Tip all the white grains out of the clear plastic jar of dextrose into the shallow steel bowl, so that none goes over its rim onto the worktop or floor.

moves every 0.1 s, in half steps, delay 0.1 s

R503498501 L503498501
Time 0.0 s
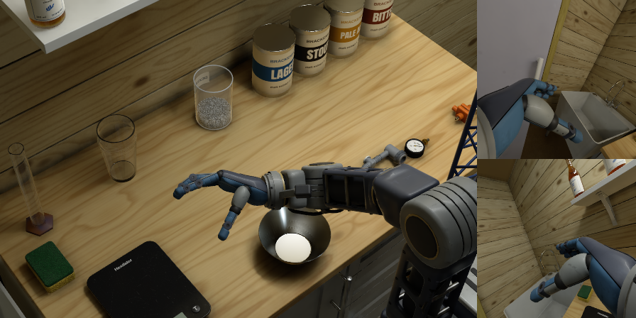C550 R488759442431516430429467562081t513490603i518589604m503590605r489590602e573714406 L511769314439537570576504565081t513510603i518411604m503411605r489410602e608715348

Rt500499500i500502500
Rt500493497i500508496m500505498r500502499
Rt499487492i500515491m500512493r500508496
Rt500482488i500518488m500514491r500515490
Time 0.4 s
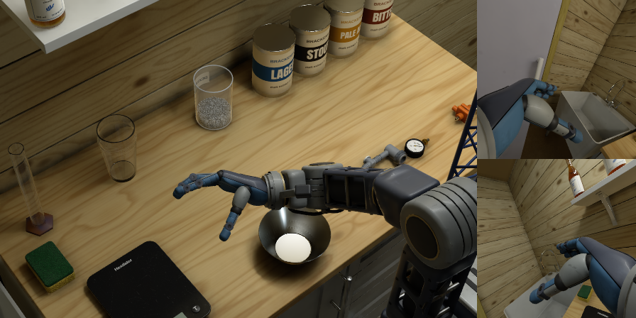C550 R488759442431516430429467562081t512483601i518595602m503595603r489593601e573714406 L511769314439537570576504565081t513510603i518411604m503411605r489410602e608715348

Rt500486489i500515488m500513490r500516489
Ri500507493m500511492r500510492
Rt500497496i500505494r500507494
Ri500503497m500503497
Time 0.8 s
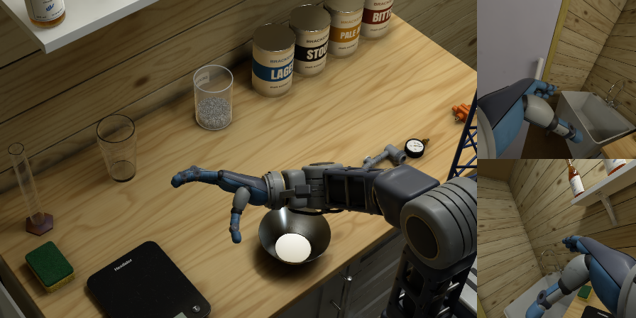C550 R488759442431517430429467562081t512470590i518607592m503609593r489608590e573714406 L511769314439537570576504565081t513510603i518411604m503411605r489410602e608715348

hold
R502500503
R500506507497500495500
R497516511494500490500
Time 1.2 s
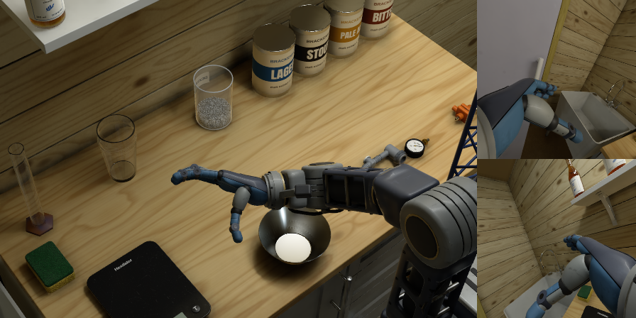C550 R488760443431517430429467562081t512469589i518610590m503610591r489611588e573714406 L511769314439537570576504565081t513510603i518411604m503411605r489410602e608715348

R496528516490502483500
R495540526485504474500
R494552534482506466500
R495562542479508461500
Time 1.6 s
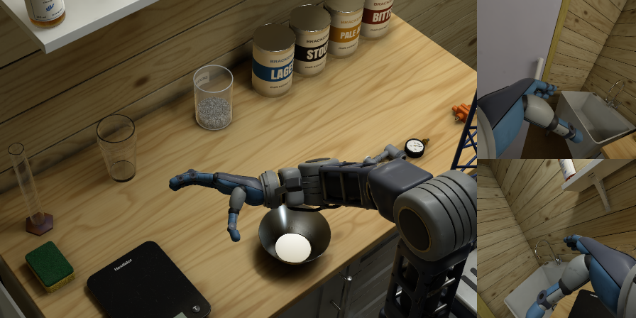C550 R487767447433521429426484566081t512469589i518610590m503610591r489611588e571714409 L511769314439537570576504565081t513510603i518411604m503411605r489410602e608715348

R498572552476512456500
R505584560476518451500
R513592569478522448500
R519598579479528445500
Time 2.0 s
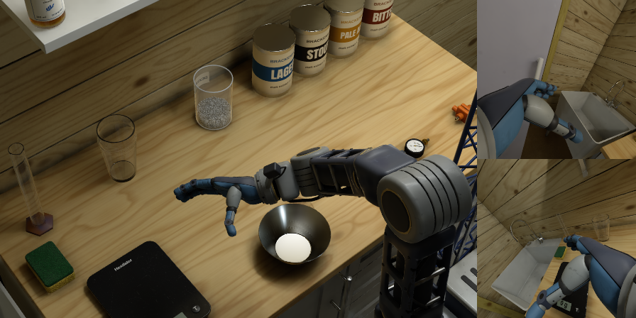C550 R487784458434532432434521573081t512469589i518610590m503610591r489611588e566715417 L511769314439537570576504565081t513510603i518411604m503411605r489410602e608715348

R528602590483536443500
R540602599487542443500
R551598609494546446500e475516556
R557592620499550452500e475520561
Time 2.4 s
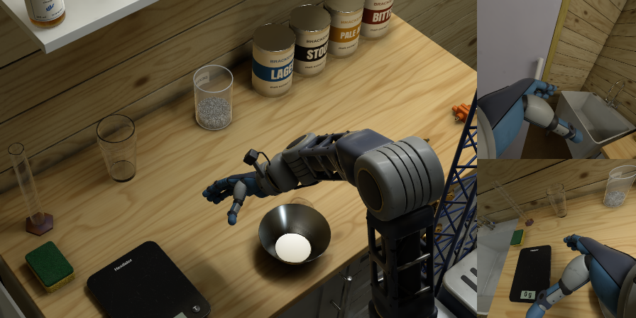C550 R495810482435555447478552582081t512469589i518610590m503610591r489611588e558718431 L511769314439537570576504565081t513510603i518411604m503411605r489410602e608715348

R564582629507554456500e473524560
R567572634516554460500e472526558
R567558637523554468500e474530559
R562542637531550477500e476532558
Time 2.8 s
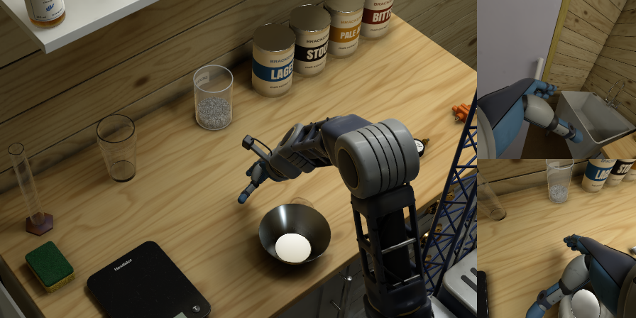C550 R507826508439575475521546586081t512469589i518610590m503610591r489611588e554722441 L511769314439537570576504565081t513510603i518411604m503411605r489410602e608715348

R557528636536546486500e475534556
R547516630540540493500e477538555
R534506621542532501500e480540553
R524498611543524510500e483540550
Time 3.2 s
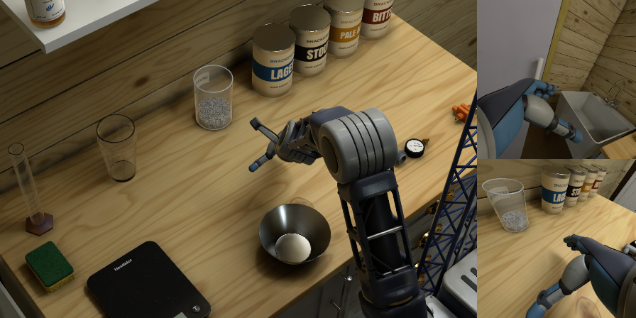C550 R519831542444581520554517583081t512469589i518610590m503610591r489611588e548732456 L511769314439537570576504565081t513510603i518411604m503411605r489410602e608715348

R511492598542518517500e485540549
R502490582537512520500e486540543
R492488570534504522500e488538539
R487488556530498524500e491536536
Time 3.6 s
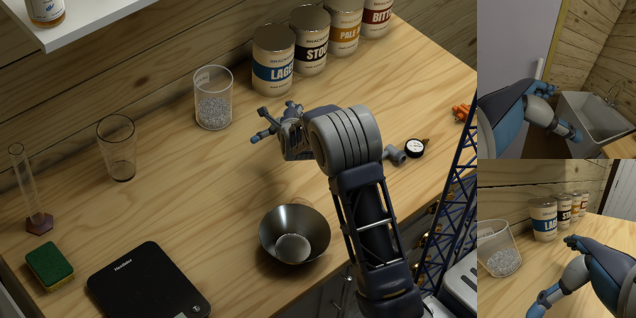C550 R520829559438566543560503580081t512469589i518610590m503610591r489611588e546738464 L511769314439537570576504565081t513510603i518411604m503411605r489410602e608715348

R486488543524496525500e493532532
R484492532519494524500e493530527
R484494524515492521500e495528524
R484496516513492518500e498524520
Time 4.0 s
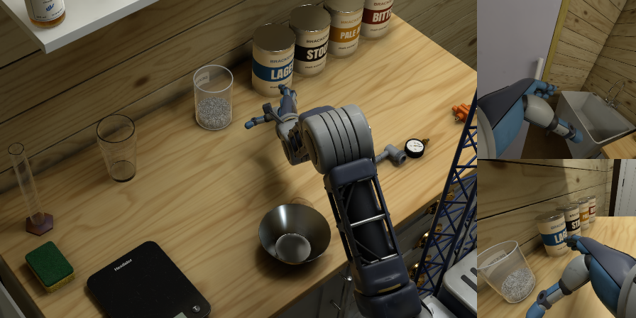C550 R515827569425544550555500583081t512469589i518610590m503610591r489611588e544747472 L511769314439537570576504565081t513510603i518411604m503411605r489410602e608715348

R488496512509492516500e497518515
R492496507506494510500
R495498503504496507500
hold
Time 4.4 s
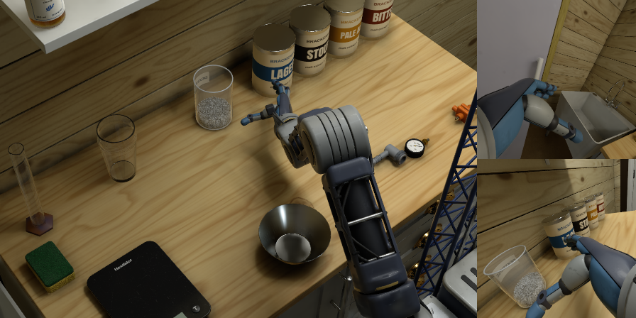C550 R513826571420535549552500586081t512469589i518610590m503610591r489611588e544750475 L511769314439537570576504565081t513510603i518411604m503411605r489410602e608715348

hold
hold
hold
hold
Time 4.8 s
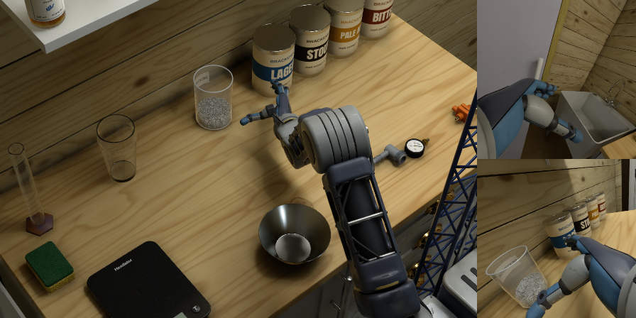C550 R512826571419534548551500586081t512469589i518610590m503610591r489611588e544750475 L511769314439537570576504565081t513510603i518411604m503411605r489410602e608715348

R505498501
hold
hold
hold
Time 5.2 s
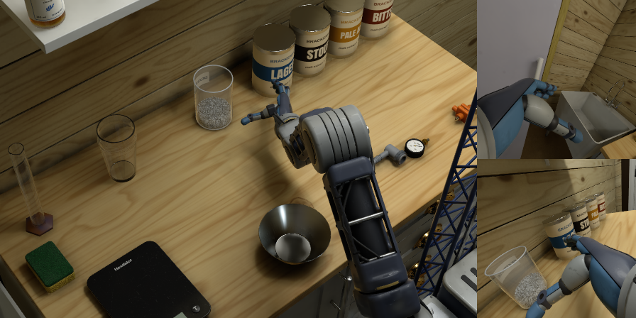C550 R513826571419534548551500586081t512469589i518610590m503610591r489611588e544750475 L511769314439537570576504565081t513510603i518411604m503411605r489410602e608715348

R488514507t500504505i500495504m500495505r500495504
R473528513t500506505i500495503m500498501
R463536520t500501502i500496503m500496503
R460530523498502501500t500504502i500496502m500498501
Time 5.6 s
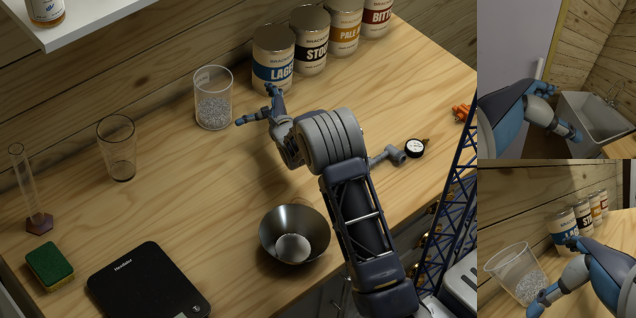C550 R508831573419534548551500586081t512473593i518605593m503607593r489606591e541755477 L511769314439537570576504565081t513510603i518411604m503411605r489410602e608715348

R457524525t500514508i500490505m500494503
R459516524t500501501i500501500m501500500
R460510523t500506503i500496502m500497501
R465506523t500493496i500505498m500502500
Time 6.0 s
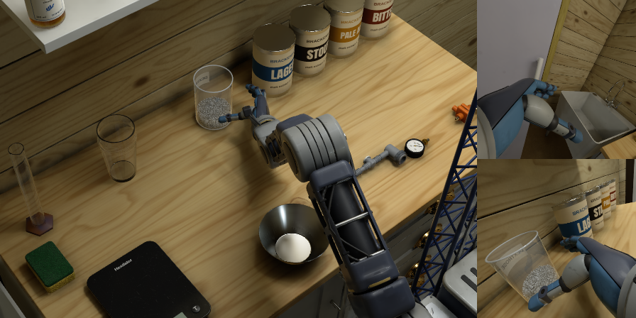C550 R499835578420534549552501585081t512479597i518602596m504604595r489606592e537761479 L511769314439537570576504565081t513510603i518411604m503411605r489410602e608715348

R467502522
R470502520i500504498
R473500518
R479500515
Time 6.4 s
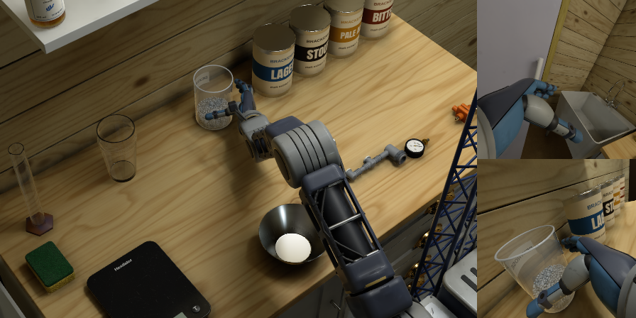C550 R492836583420534549552501585081t512474594i518605594m503605595r489606592e533766480 L511769314439537570576504565081t513510603i518411604m503411605r489410602e608715348

R488498507
hold
R501498502
hold
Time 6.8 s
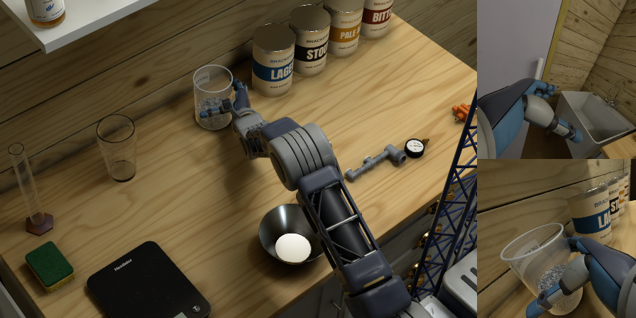C550 R490836584420534549552501585081t512473594i518605594m503606595r489606592e531769481 L511769314439537570576504565081t513510603i518411604m503411605r489410602e608715348

hold
hold
Rt500503502i500493504m500494504r500495504
Rt500511507i500487508m500488508r500489508
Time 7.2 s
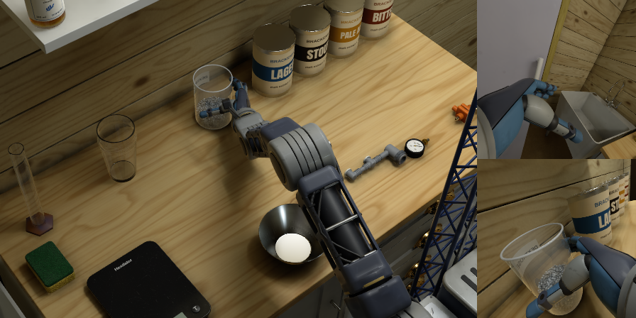C550 R489836584420534549552501585081t512474594i518603595m503604596r489605593e531769481 L511769314439537570576504565081t513510603i518411604m503411605r489410602e608715348

Rt500512507i500488508m500488508r500489508
Rt501502502i500490506m500488506r500488507
Rt501493495i500489504m500487503r500487504
Ri500488502m500488501r500487502
